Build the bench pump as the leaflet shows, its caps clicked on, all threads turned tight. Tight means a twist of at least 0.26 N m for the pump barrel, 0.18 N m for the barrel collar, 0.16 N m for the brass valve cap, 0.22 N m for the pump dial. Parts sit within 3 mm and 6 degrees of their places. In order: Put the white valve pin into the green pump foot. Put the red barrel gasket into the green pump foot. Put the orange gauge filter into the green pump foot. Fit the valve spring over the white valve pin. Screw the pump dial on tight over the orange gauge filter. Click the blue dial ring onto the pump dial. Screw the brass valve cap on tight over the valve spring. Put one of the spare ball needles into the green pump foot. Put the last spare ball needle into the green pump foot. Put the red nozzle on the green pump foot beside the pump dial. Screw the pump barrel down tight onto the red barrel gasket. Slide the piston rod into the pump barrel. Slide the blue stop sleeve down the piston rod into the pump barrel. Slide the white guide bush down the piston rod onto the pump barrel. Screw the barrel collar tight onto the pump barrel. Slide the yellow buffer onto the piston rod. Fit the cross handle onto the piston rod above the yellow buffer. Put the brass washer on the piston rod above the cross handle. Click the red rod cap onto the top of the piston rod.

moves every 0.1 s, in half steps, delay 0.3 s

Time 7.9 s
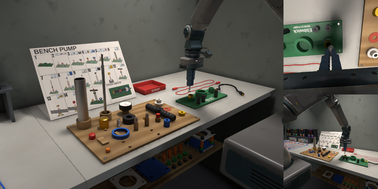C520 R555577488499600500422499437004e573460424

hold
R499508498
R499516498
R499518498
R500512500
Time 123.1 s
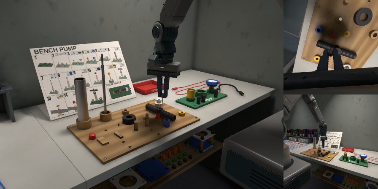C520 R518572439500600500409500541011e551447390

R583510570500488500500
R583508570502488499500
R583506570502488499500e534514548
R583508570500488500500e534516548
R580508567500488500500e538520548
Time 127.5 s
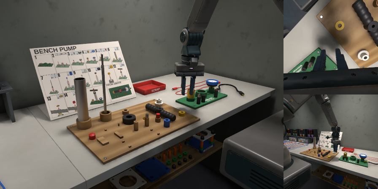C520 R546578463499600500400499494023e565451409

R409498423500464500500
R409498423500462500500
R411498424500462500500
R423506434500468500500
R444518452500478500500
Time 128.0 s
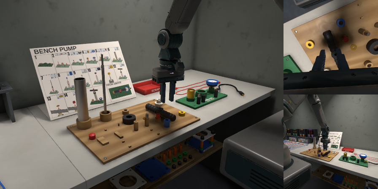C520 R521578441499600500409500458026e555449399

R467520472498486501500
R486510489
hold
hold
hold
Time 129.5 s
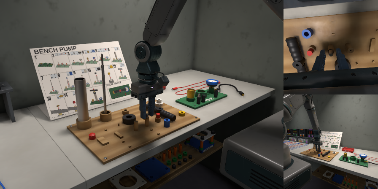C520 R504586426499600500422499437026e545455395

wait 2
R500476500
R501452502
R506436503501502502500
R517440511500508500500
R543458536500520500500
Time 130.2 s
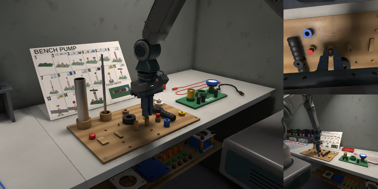C520 R504585426500600499422500437011e545455395

R569480559500530500500
R588494574500538500500
R590496575500540500500
R590496575500540500500
R589496576500540500500
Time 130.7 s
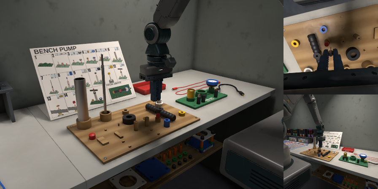C520 R514573434499600500414499450011e554447393

R590496577499540498500
R589496576499540498500
R590496575502540499500
R590496575502540499500
R590496575500540500500
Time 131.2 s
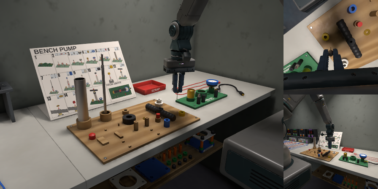C520 R536572455500600499401499484011e563446402

R589498576500540500500
R589500576500540500500
R583504570502538499500
R560522550502528499500
R533538528500514500500
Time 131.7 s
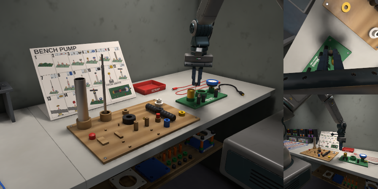C520 R559571474499600500402500519011e570449412

R512530510500504500500
R504512503
R499500498
hold
hold
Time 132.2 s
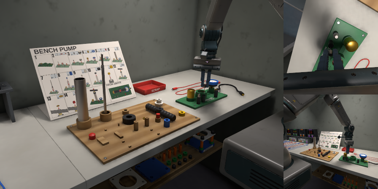C520 R570577484500600500407500535011e574456421

hold
R499504498
R499510498
R499512498
R500510500
hold
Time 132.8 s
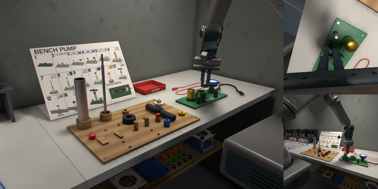C520 R570577484500600500406500535011e573456421

hold
hold
R500516500
R500532500
R500536500
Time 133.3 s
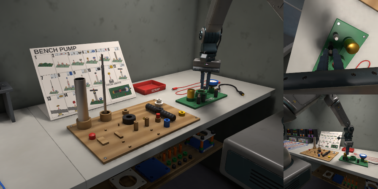C520 R570579483500600500406500535011e573457422

R500526500
R500512500
hold
hold
R500500500500500500512
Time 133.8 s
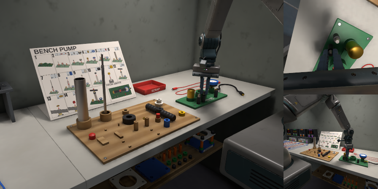C520 R570585483500600500406500535011e573460424

hold
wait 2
R499496498
R495476496500498500500
R490458489500494500500
R466464470500482500500
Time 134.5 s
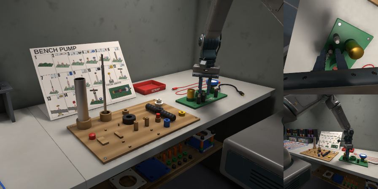C520 R570586483500600500406500535023e573461425

R444488452500470500505
R429504442500464500500
R428508438500462500500
R428508438500462500500
R428508438500462500500
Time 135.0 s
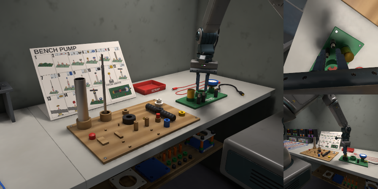C520 R564579478500600500403500524028e571455419

R429508440500462500500
R429508440500460500500
R429508440498460501500
R429508440498462501500e466500473
R429508440500462500500
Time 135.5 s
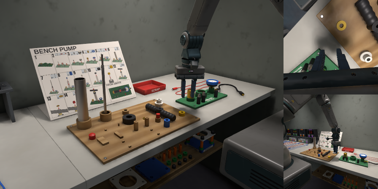C520 R545582462500600500400500490028e564452411

R428510438500462500500
R428508438500462500500
R434508442500464500500
R444506452500470500500
R457506466500478500500
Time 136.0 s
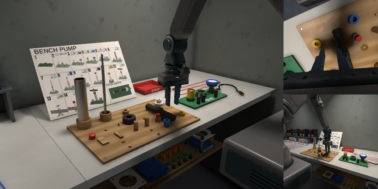C520 R527584446500600500410500457028e556452404

R477502482
R492500493498496501500
hold
hold
hold
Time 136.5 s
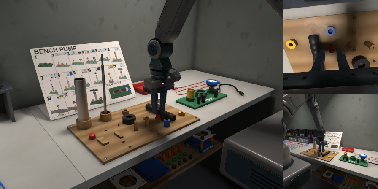C520 R514585435500600500422500437028e550453399

hold
R502518499
R500534500
R500532500
R500516500
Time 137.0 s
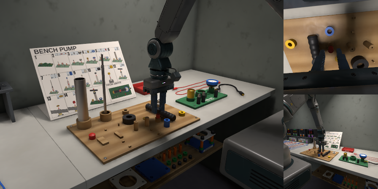C520 R514585435499600499422499437028e550453400

hold
R500502500
R498500501501500502482
R500500500
hold
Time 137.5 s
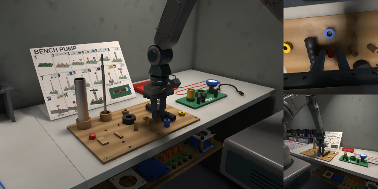C520 R514591435500600499422499437028e548457402

hold
hold
hold
R500476500
R503452501
R511438508
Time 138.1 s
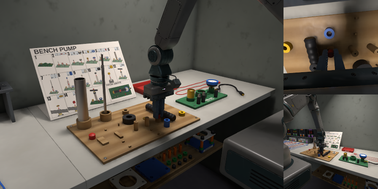C520 R514591435499600500422499437014e548457402

R524442521
R549460542499504498500
R571478560499506498500
R586490570500506500500
R588494574500506500500
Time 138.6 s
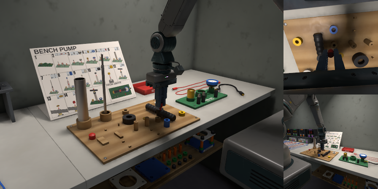C520 R517579437499600500422499437014e554450399

R588496574500506500500
R587496572502506499500
R588496574502506499500
R589496571500506500500
R588496574500506500500
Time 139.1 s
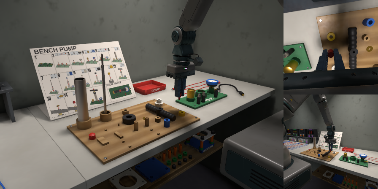C520 R539577456499600499419499442014e566449407

R588496574500506500500
R588496574502506499500
R588496574502506499500
R587496572500506500500
R587496572500506500500
